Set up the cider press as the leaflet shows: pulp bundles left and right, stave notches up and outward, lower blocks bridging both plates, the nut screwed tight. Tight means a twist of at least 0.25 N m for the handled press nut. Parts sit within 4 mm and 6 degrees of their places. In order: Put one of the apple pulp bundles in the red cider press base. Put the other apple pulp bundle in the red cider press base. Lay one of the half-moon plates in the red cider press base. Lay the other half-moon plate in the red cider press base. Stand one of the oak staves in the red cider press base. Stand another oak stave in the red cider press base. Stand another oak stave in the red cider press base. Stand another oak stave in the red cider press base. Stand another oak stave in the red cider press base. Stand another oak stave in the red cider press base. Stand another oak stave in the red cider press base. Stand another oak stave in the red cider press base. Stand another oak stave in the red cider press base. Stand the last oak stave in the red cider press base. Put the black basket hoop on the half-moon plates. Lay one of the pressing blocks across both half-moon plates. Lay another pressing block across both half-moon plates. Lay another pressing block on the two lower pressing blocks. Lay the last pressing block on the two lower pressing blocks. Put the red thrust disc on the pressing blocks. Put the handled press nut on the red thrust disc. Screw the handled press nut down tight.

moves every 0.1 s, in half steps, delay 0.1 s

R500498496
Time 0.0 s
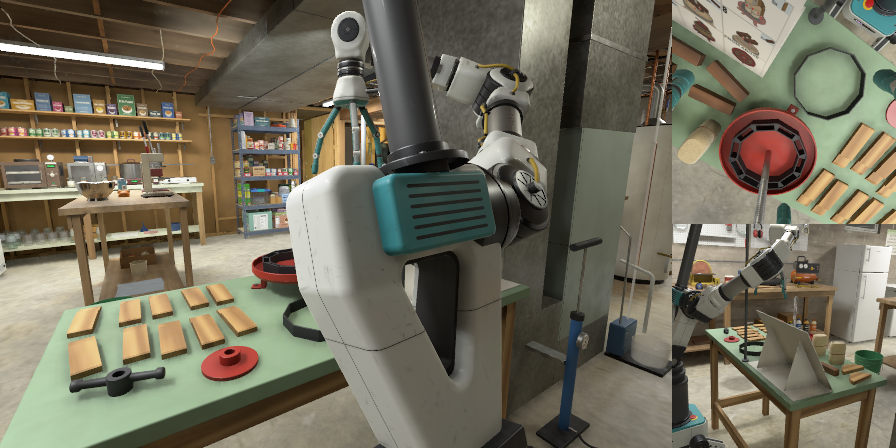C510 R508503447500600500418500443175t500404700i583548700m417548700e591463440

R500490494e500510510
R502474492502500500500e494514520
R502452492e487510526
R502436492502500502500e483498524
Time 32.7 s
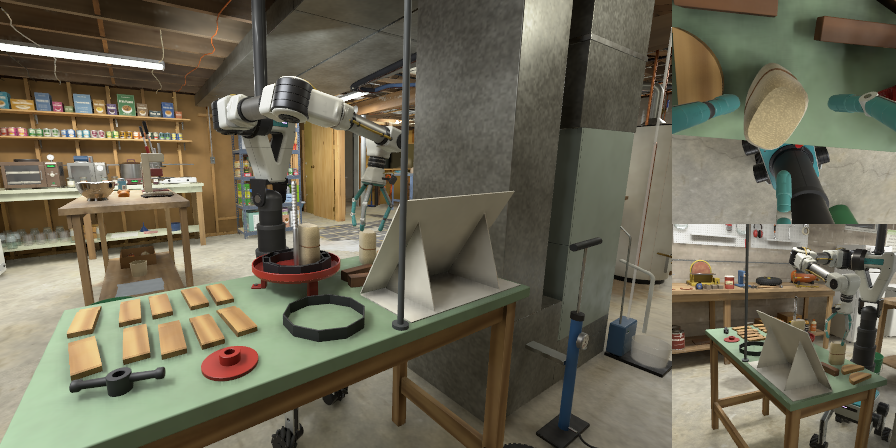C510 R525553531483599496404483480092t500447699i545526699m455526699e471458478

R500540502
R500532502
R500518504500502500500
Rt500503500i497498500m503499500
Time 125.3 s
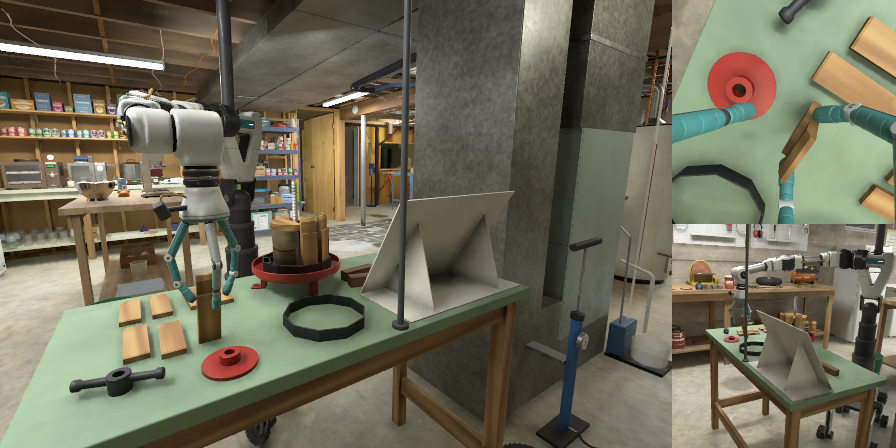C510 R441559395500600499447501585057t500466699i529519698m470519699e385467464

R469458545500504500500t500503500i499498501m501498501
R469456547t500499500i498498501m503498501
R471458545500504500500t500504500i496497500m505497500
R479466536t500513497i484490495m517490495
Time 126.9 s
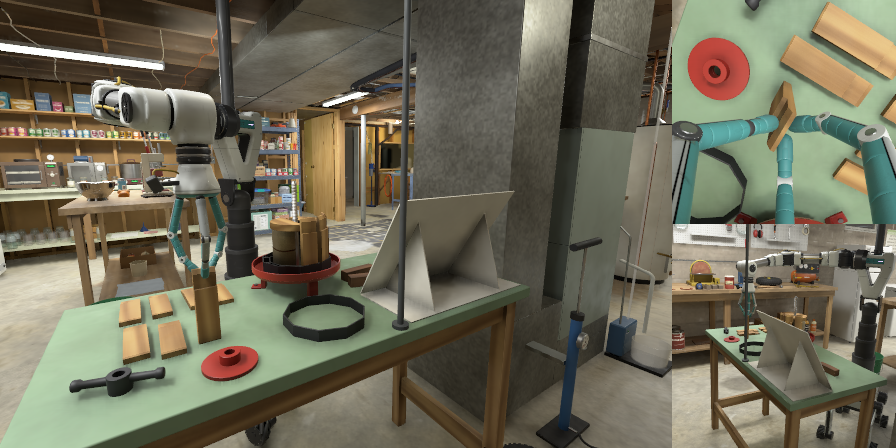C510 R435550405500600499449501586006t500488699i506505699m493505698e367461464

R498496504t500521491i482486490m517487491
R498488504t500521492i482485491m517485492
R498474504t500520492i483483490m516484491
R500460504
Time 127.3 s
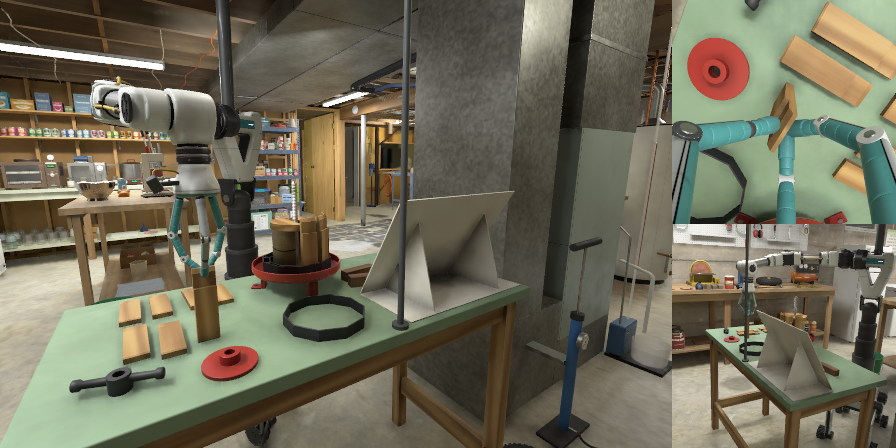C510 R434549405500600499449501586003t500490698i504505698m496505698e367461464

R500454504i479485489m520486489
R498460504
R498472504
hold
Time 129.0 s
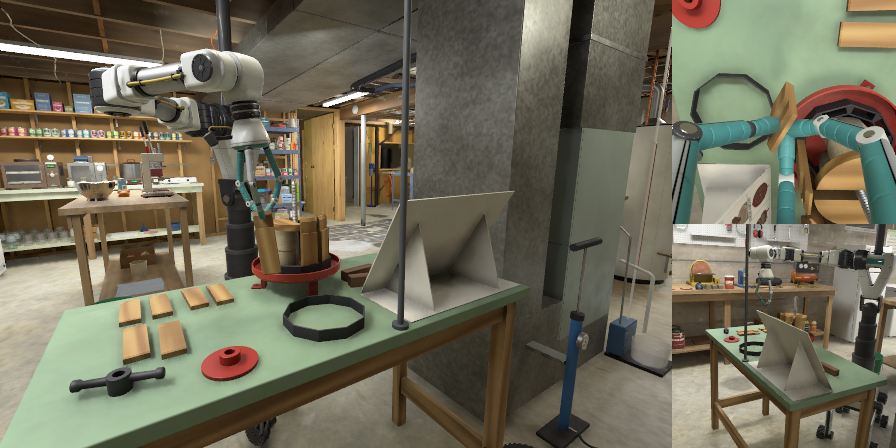C510 R459526437510599506499494600003t500490698i504505698m496505697e368454463

R522496581504512498500m519485490
R511506562
R505506544
R501504526
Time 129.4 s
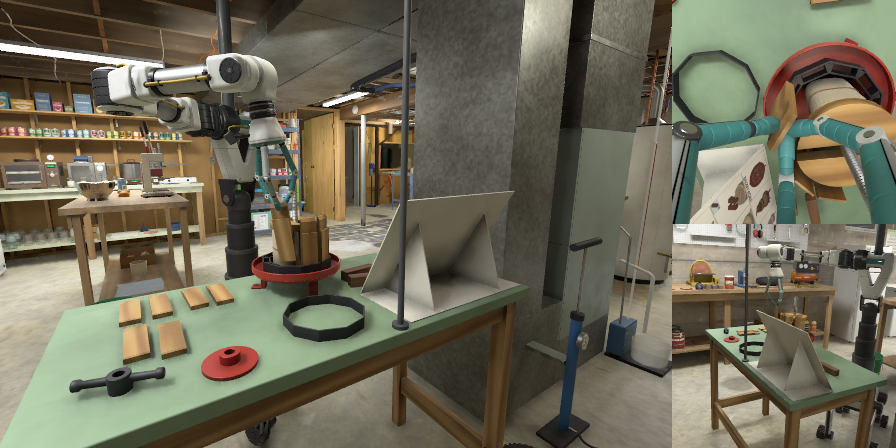C510 R465524451512599507509492599003t500490698i504505698m496505697e369454463

hold
hold
hold
hold
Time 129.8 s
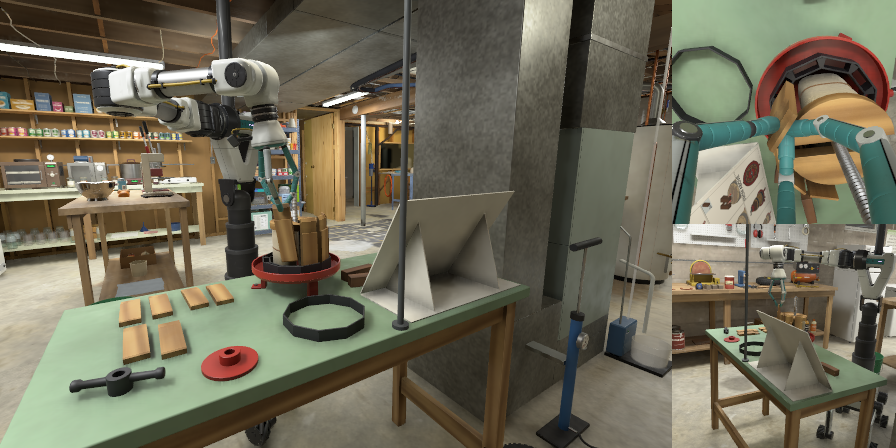C510 R465525454512599508509491599003t500490698i504505698m496505697e368455463

R498500502500498498500
R496504502500498496500
R496510502
R498510502
R498508498
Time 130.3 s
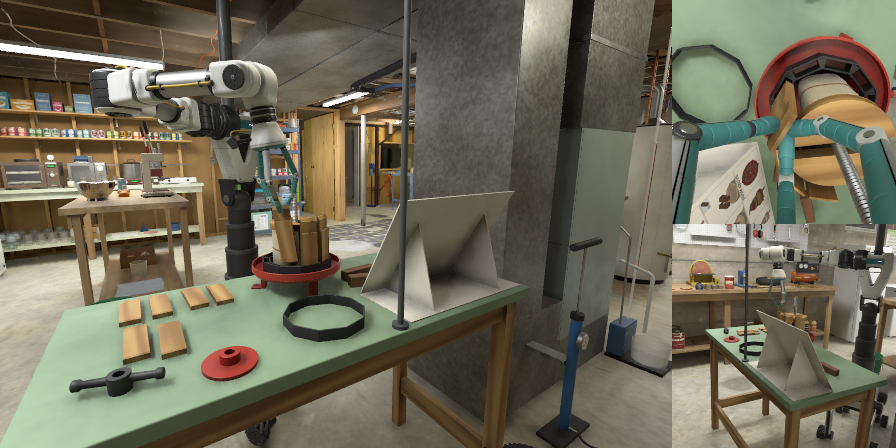C510 R465526454513599508508491599003t500490698i504505698m496505697e367455464

R500504496
R498504496
R498504500
R492504508498500500500
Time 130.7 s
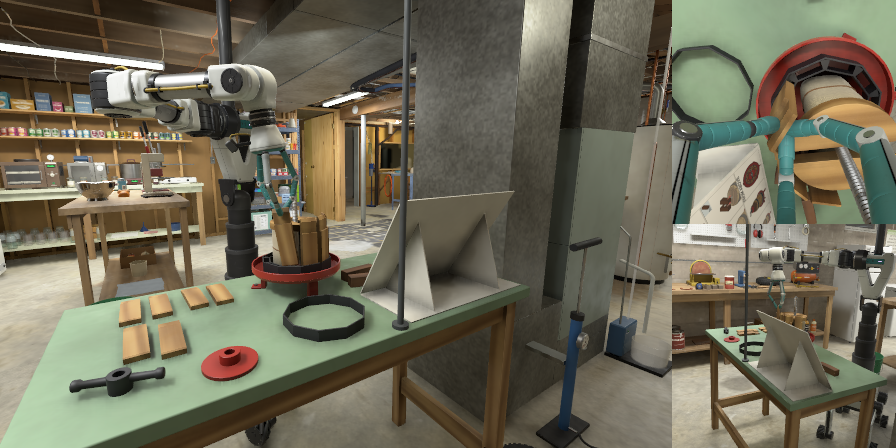C510 R465528453514599508508491599003t500489698i504505698m496505697e367456463

R488502514494500502500
R494504520492500506500
R506504520490500510500
R523510523488500516500
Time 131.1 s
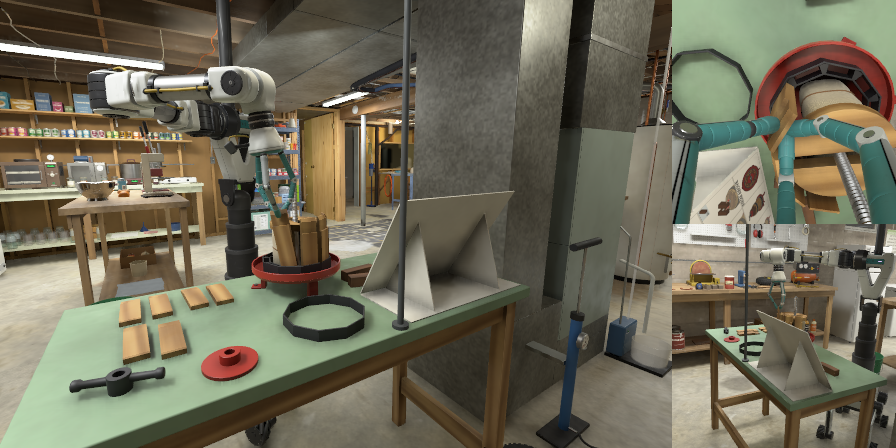C510 R464529454513599506508493599003t500489698i504505698m496505697e366456464

R533512523486500518500
R532514521488500518500
R526514517492500514500
R514510510
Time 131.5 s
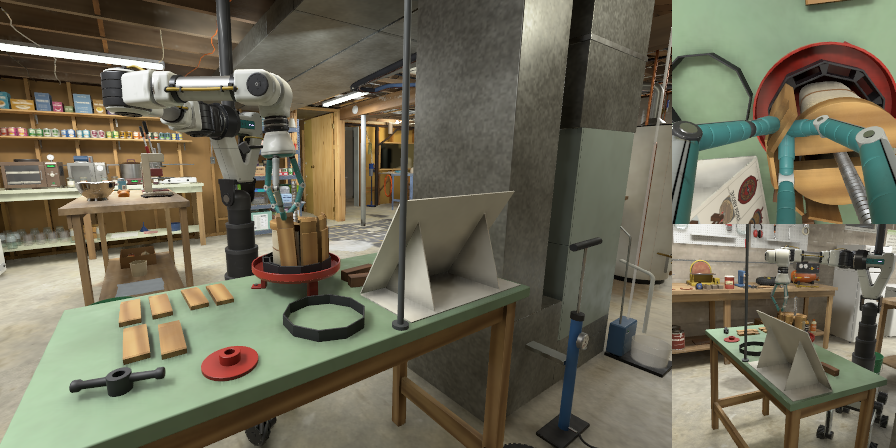C510 R467532456504600499508501600003t500490698i504505698m496505697e376455463

hold
hold
hold
R500500502
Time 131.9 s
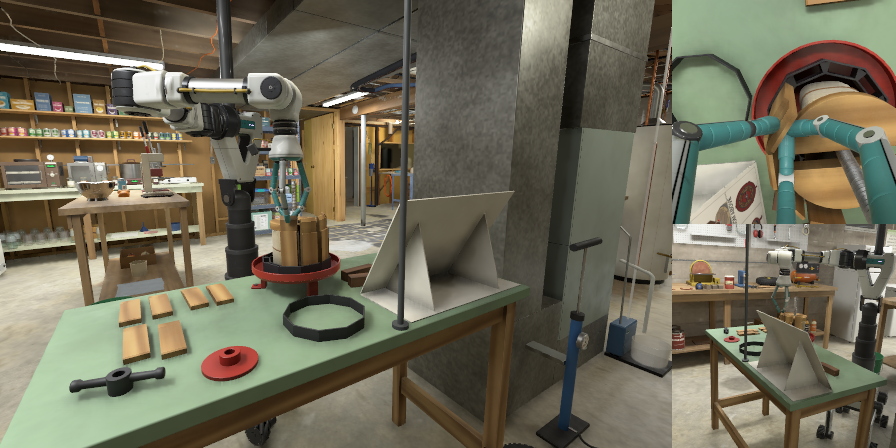C510 R469533457500600498508502600003t500490698i504505698m496505697e380455463

R500504502t500515495i484489493m515489493
R500504502t500505499i495496498m505496498
Rt500499500i501500500m499500500
R498500504i501501500m499501500
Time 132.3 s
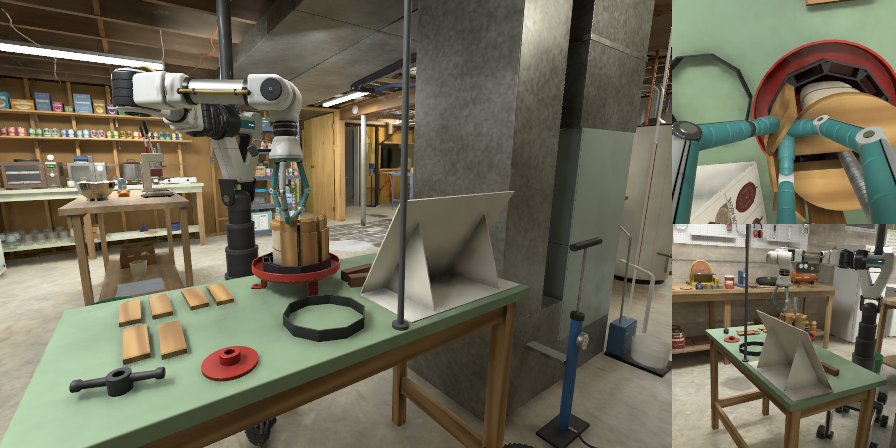C510 R469534457500600498508502600004t500489699i504505698m496505698e380455463

Rt500499499i501501499m499501499
Rt500499500i502501500m498501500
Rt500497500i503501500m497501500
hold
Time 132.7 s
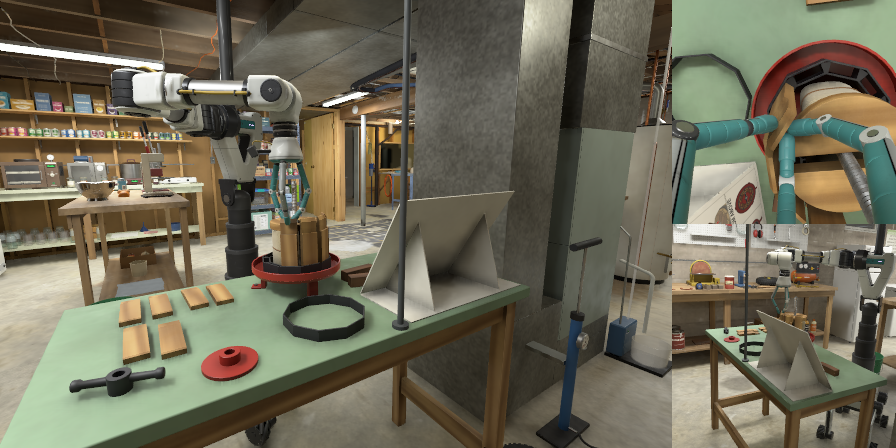C510 R469534457501600498508502600009t500486699i507507698m493507698e380455463

Ri505501501m495501501
Ri505501501m495501501
Rt500499501i505501501m495501501
hold
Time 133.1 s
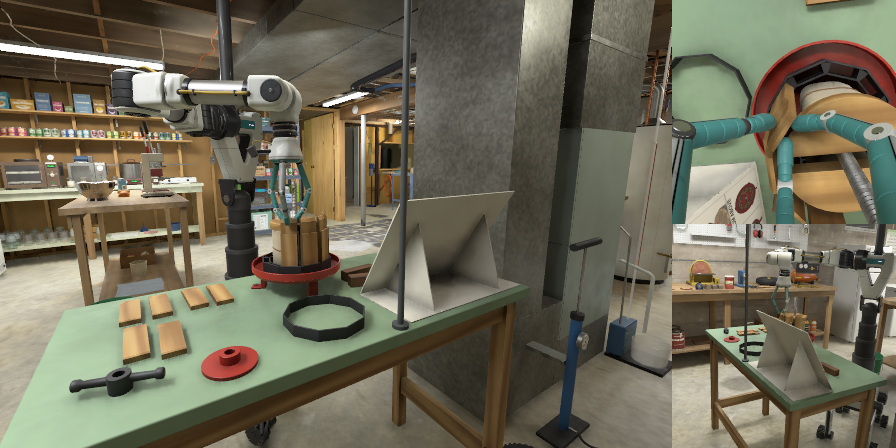C510 R469534457501600498508502600017t500484699i512508699m488508699e380455463

R500496502m498500501
R500488502i501500500
R498476498t500497500i503501500m497501500e498488500
R490458490498498500500t500493500i507503500m494503500
R474448483496494500500t500498500i502501500m498501500
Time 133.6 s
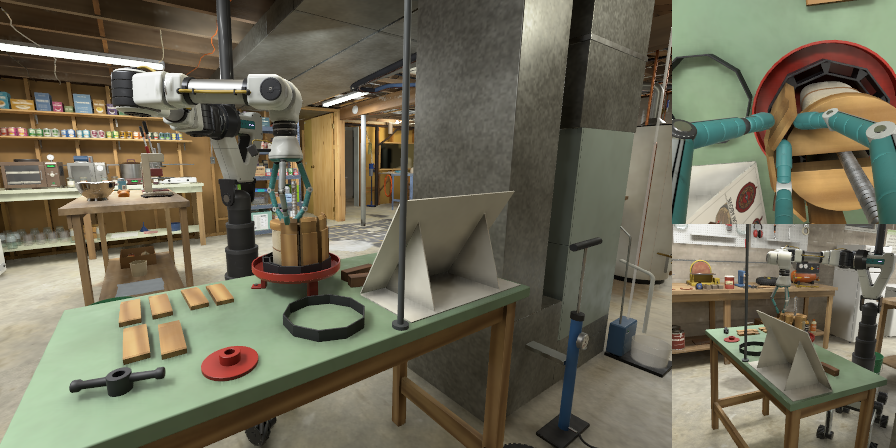C510 R469533457500600498508502600022t500482700i515509699m485509699e380455463

R444452489494486498500t500495500i505503500m495503500
R416470502490478498500t500491500i508505500m492505500
R387506521488470498500t500487500i512507500m489507500
R375538537486466498500
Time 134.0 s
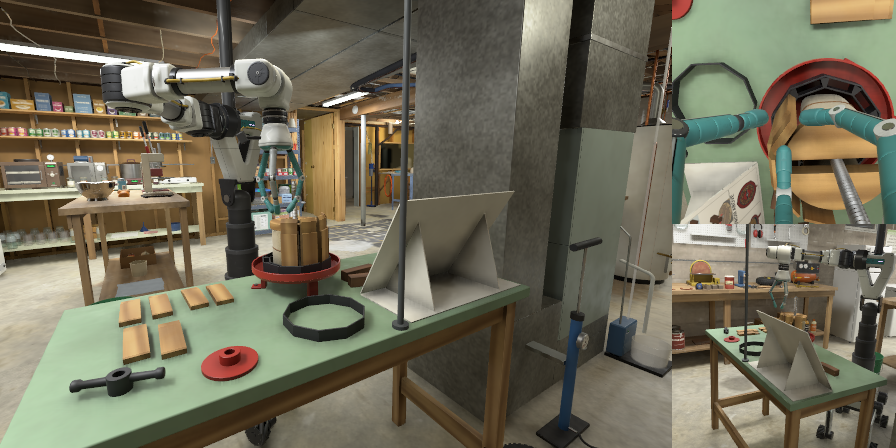C510 R462526454502600495502505600038t500474700i522513699m478513699e372453463

R375570545484464500500i504502500m496502500
R379590547484462500500
R389604545484462502500
R397614544484464502500
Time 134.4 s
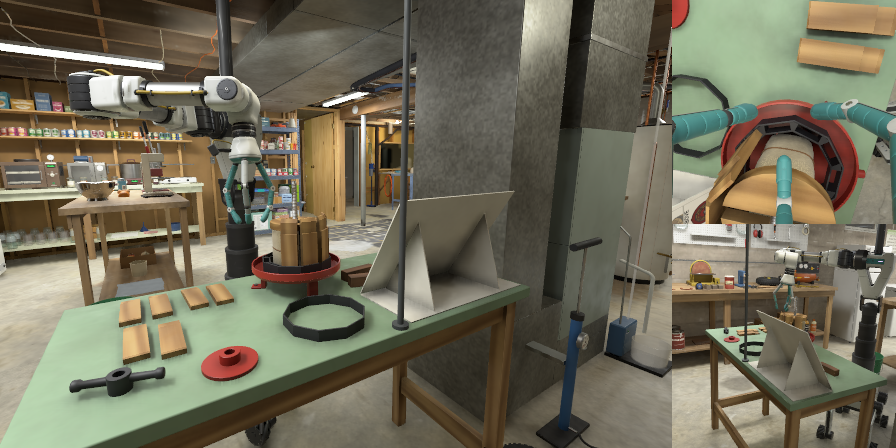C510 R442536459505599486482514597056t500465700i530517699m470517699e350457467

R405622540484464502500
R413626538484466502500
R423626534484468504500
R435618530486472504500
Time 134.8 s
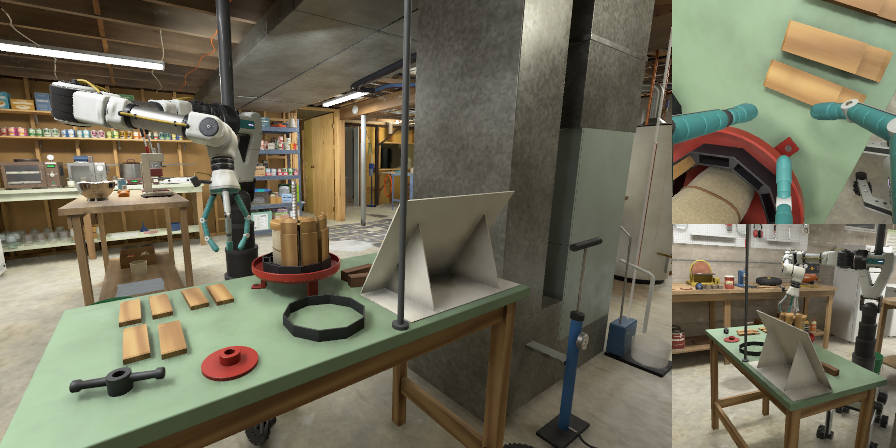C510 R426556465508597478462523590056t500465700i530517699m470517699e335460472

R453596523488478502500
R470568515
R484536510496494500500
R492516506
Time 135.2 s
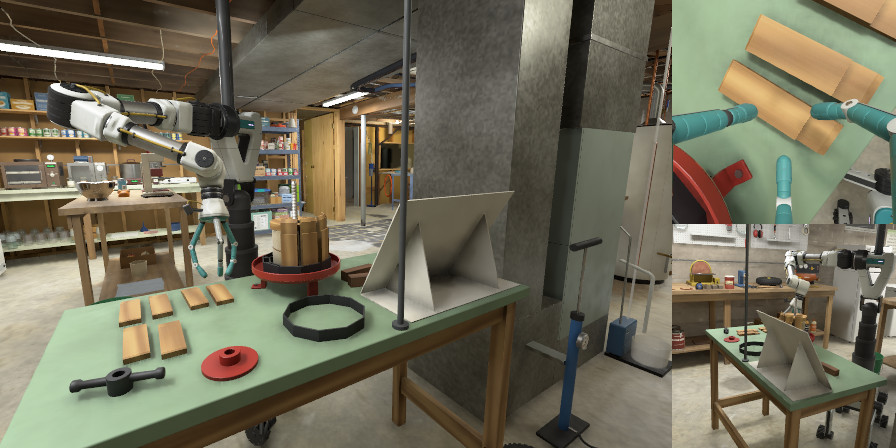C510 R417573469510596472450529582056t500465700i530517699m470517699e333461473

hold
hold
R500496502
hold
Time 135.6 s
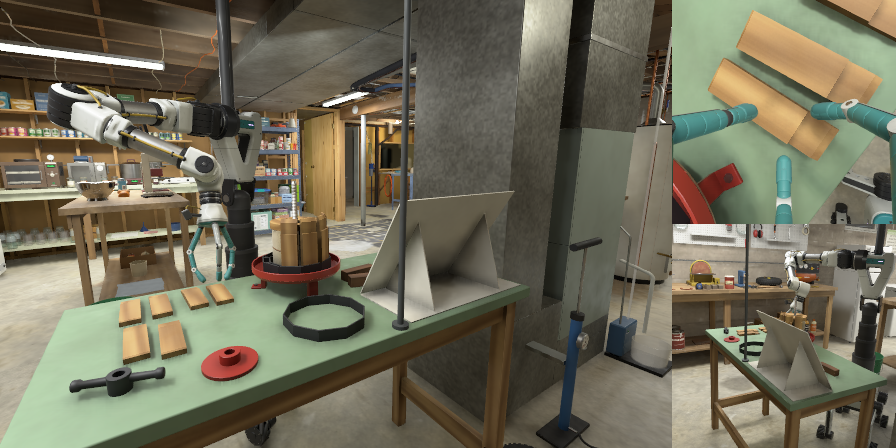C510 R416575469510595472449529581056t500465700i530517699m470517699e333461473

hold
hold
hold
R500498500
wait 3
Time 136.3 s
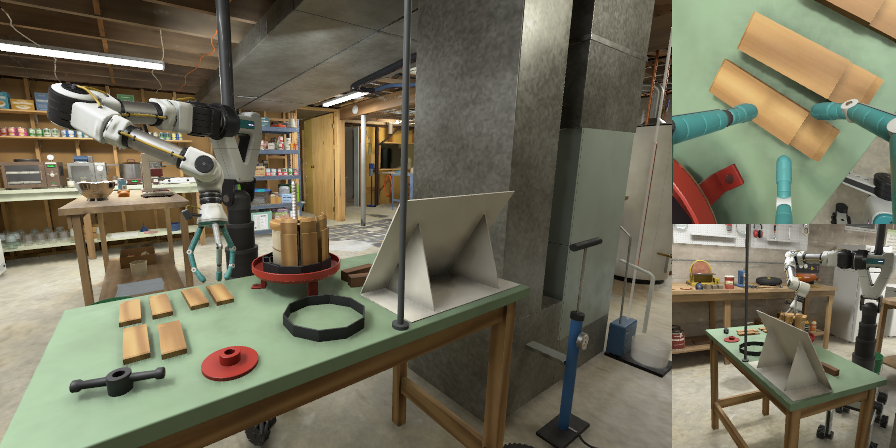C510 R416575468510595472449529581056t500465700i530517699m470517699e333461473

R502508500
R504520496
R504532492
R504534492
R502524496
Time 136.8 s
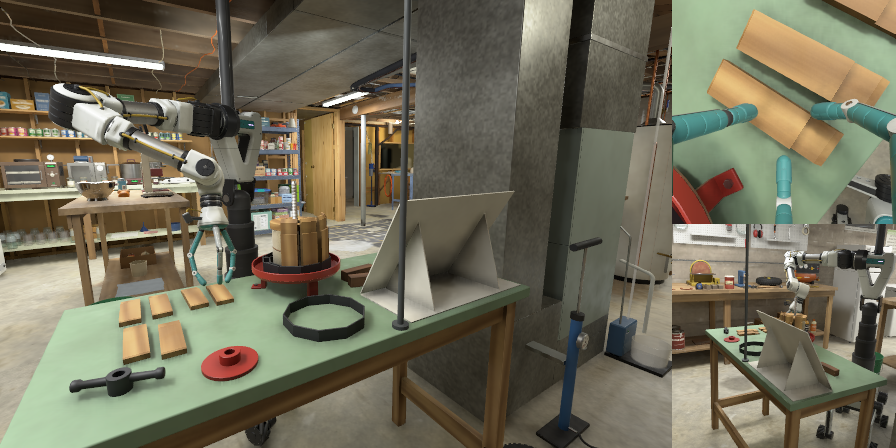C510 R416578468510595472449529581056t500465700i530517699m470517699e335462472

R502510500t500503500i498499500m502499500
Rt500506500i496498500m504498500
Ri496498500m504498500
Rt500504500i496498500m504498500
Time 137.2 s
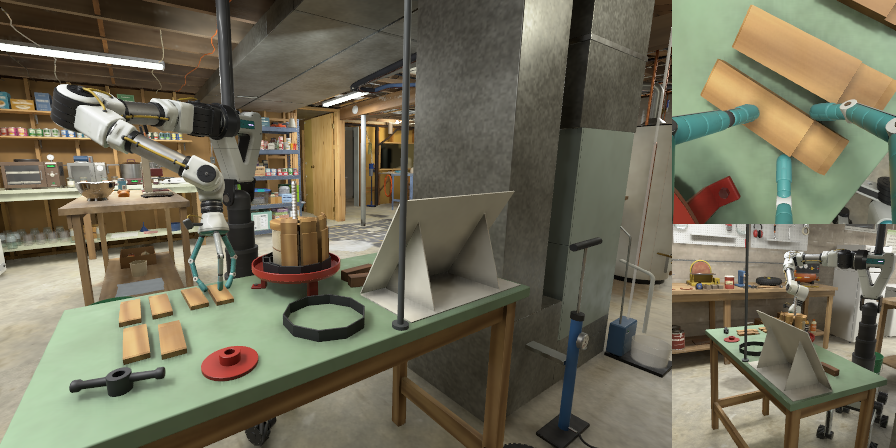C510 R417581467510595472449529581052t500468700i529516699m472516699e337463471

Ri498499500m502499500
Rt500505498i493496498m507496498
R498494502t500505498
R496478506502498496500t500505499i492496499m508496499
R490454510502498492500i493497499
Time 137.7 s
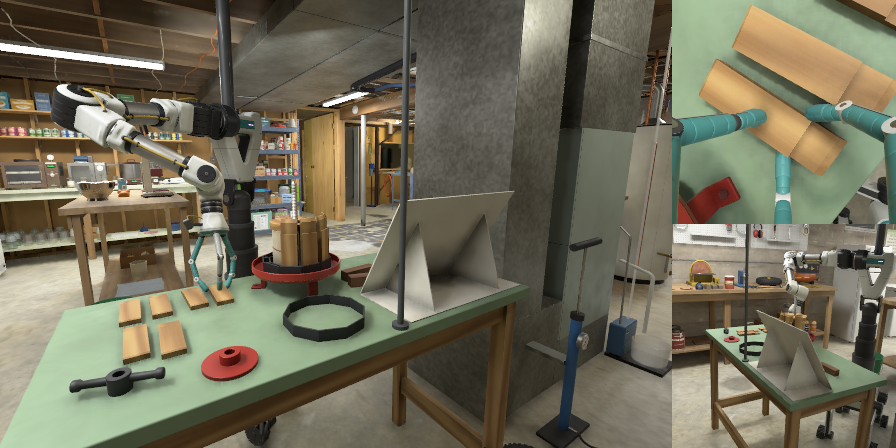C510 R417581467510595472449529581042t500476698i526513699m475513699e337463471

R488424514502498490500i493498499m507498499
R490400514500498490500t500495501i498502500m502502500
R504394494498500492500i497502500
R519402470
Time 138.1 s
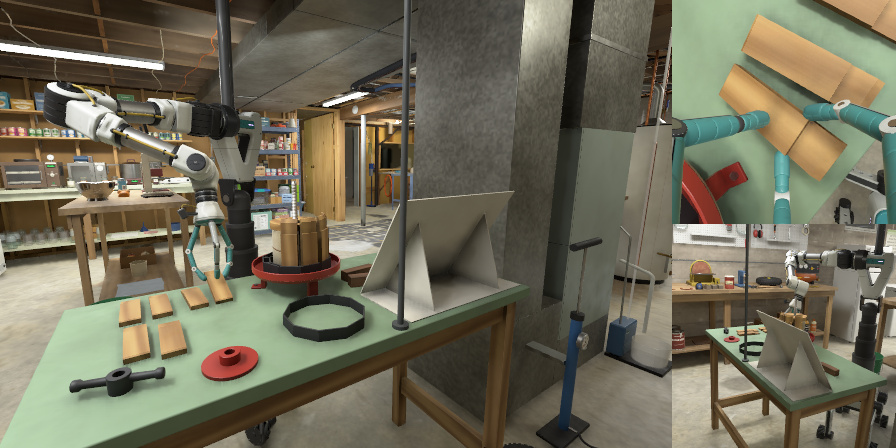C510 R416572468515595473450531581040t500477698i526512699m475512700e328460476

R533428445504500502500i496501500m504501500
R544452429516500510500i495500500
R546476425530500519500m505499499
R546490429537500523500i495499499
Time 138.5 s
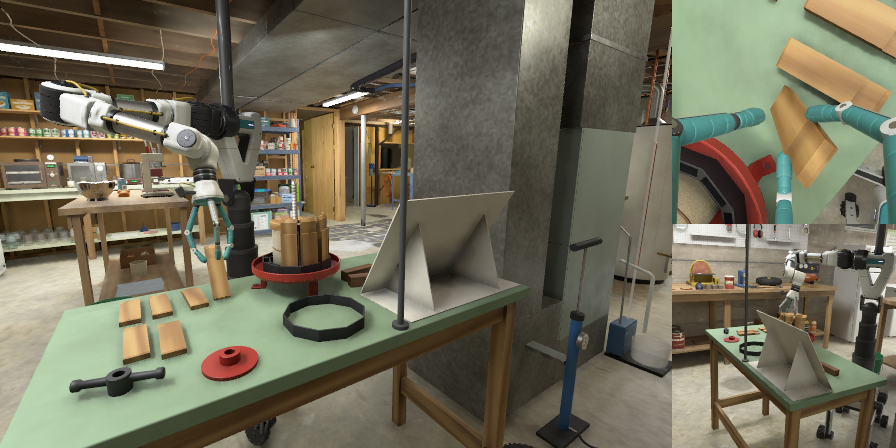C510 R420558461515596475450529582045t500473699i526515700m474516700e326458477

R537498443537500523500i495499499
R529502459532500519500i494499499m506498499
R517502476i494499499
R508500490508500504500m507498499e524498489
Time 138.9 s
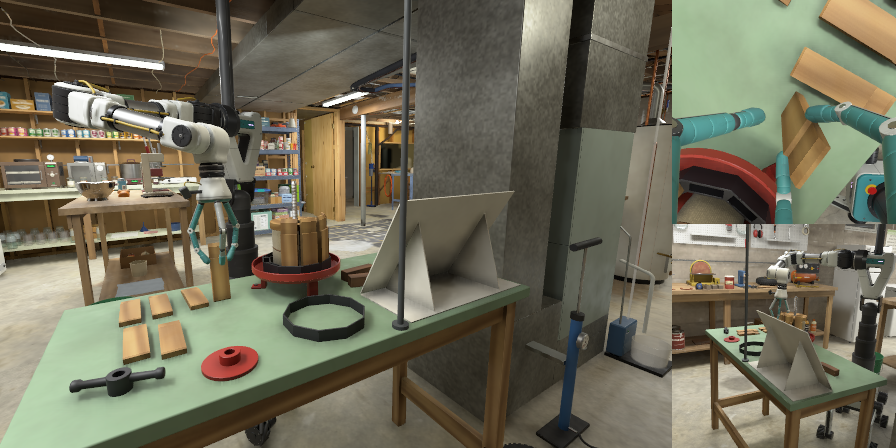C510 R426558452502600496448504585044t500473699i525515700m474515700e340461470

R502500500i493498499
hold
hold
Ri492499498m507499498
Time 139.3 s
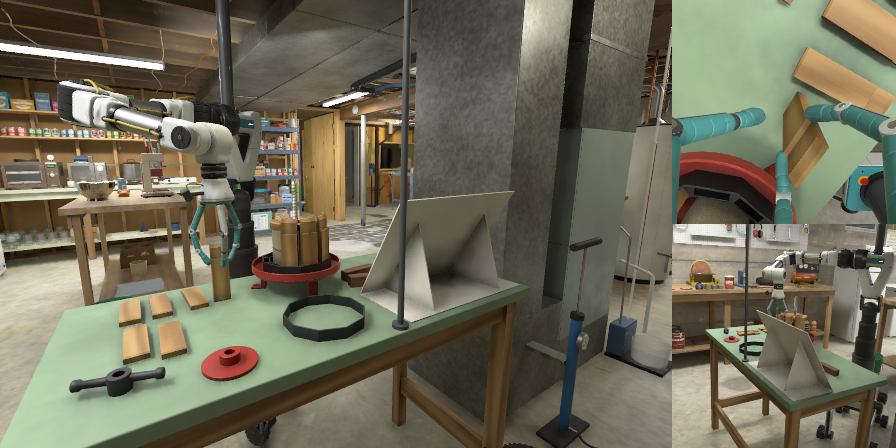C510 R427558450500600500448500585044t500473699i526514700m475514700e343460469

R502500498500500500500i491499498
R508504488m508499498
R515506478i491499498
R519506472
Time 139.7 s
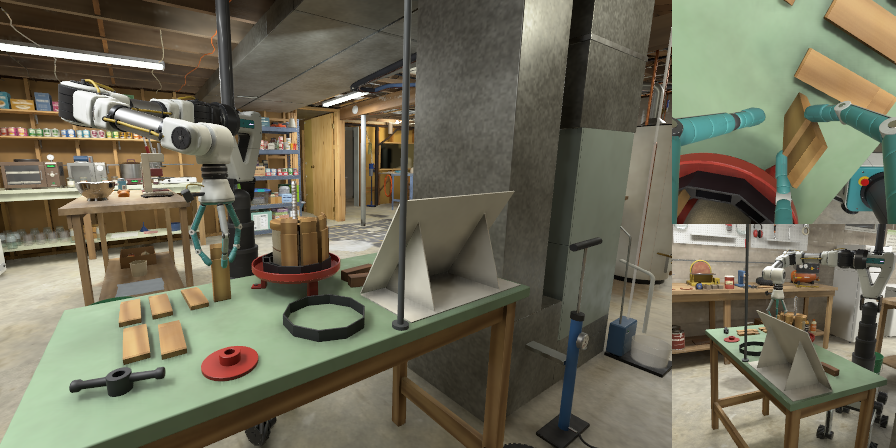C510 R427558449500600500448500585043t500473699i526514700m475514699e344460469

R515504476i490499498
R510502484m509499499
Rt500493501i496503499m502503500
R502500498t500488501i501506499m497506500
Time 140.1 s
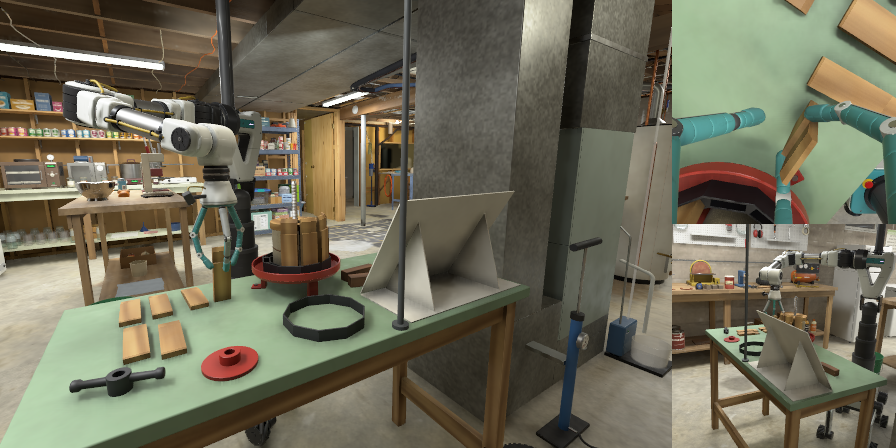C510 R430559445500600500448500585044t500473699i526514699m475514699e347461468

Rt500490500i503507499m495507499
R500496502i504505499m495505499
R496488510t500506499i502499500m499499500
R487478522t500511500i503498501m498498501
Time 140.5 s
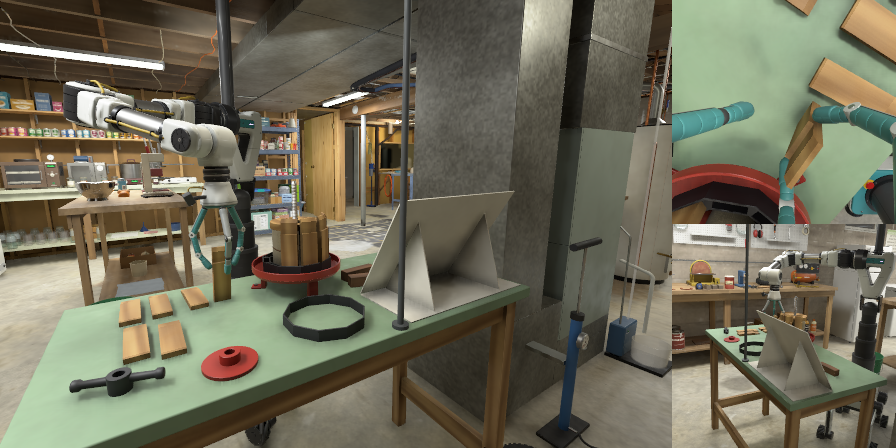C510 R430559445500600500448500585061t500462699i529521698m470521699e348461467

R479468536500502500500t500504499i495494500m505494500
R473460545t500510497i483489496m517489496
R473456547t500517495i473483492m527484492
R473458545500502500500t500499501i503501501m498501501
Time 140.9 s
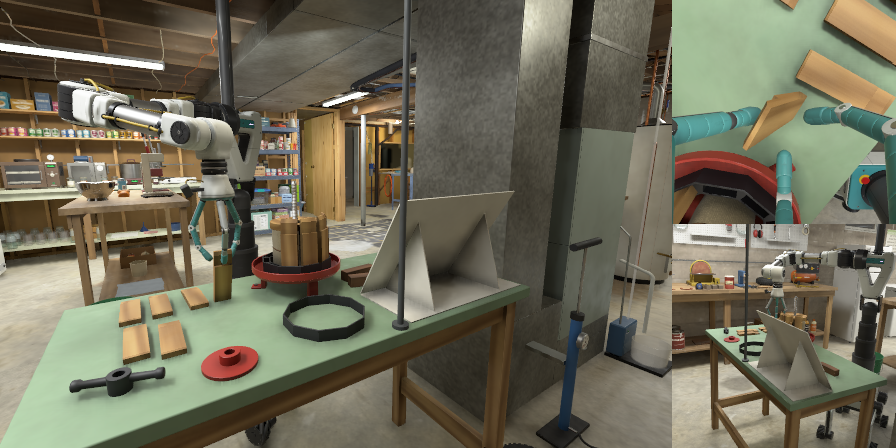C510 R427555450500600500448500586033t500474697i518511696m481511697e343460469

R479468536t500495503i507504504m493504504
R487480522i513508505m488507505
hold
hold
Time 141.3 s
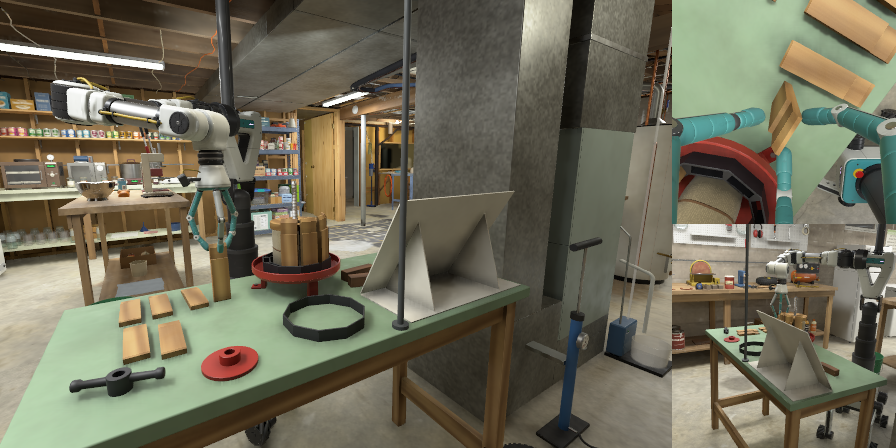C510 R424550455500600500449501586039t500473699i522513699m478513699e338459471

Rt500505500i495497500m505497500
Rt500510500i490494500m510494500
Rt500511500i490494500m510494500
Rt500511500i490494500m510494500
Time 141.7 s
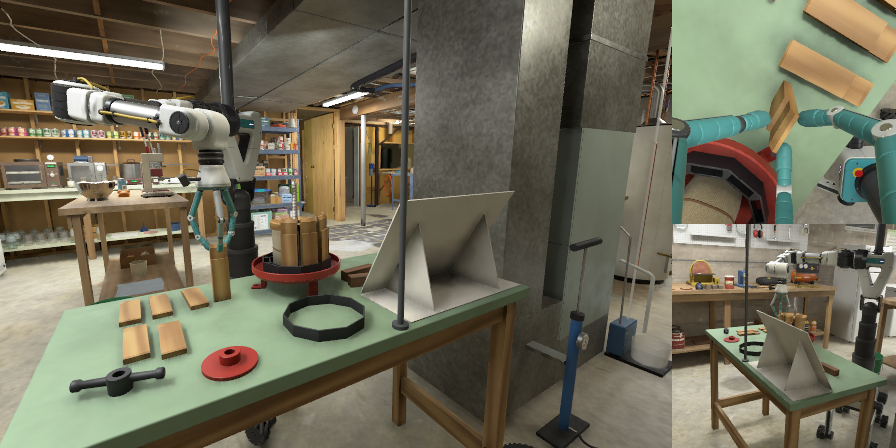C510 R424550455500600500449500586024t500481699i516509699m484509700e338459471

Rt500503499i497498499m504497498
Rt500509497i488493496m512493495
Rt500516494i481489491m520488491
Rt500520493i478487490m522486490
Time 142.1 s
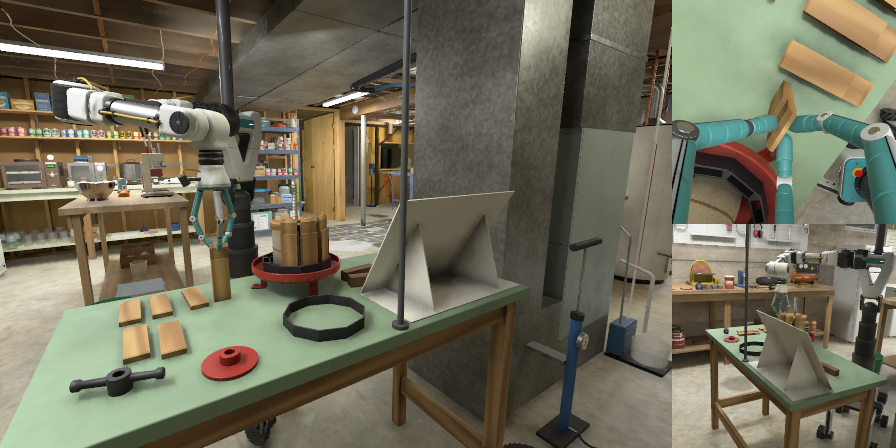C510 R424550455500600500449500586006t500488698i506505698m494505697e338459471

Rt500520492i484487491m517487491
Rt500520492i483487491m516486491
R500488504m516485492
R500474504i484486492
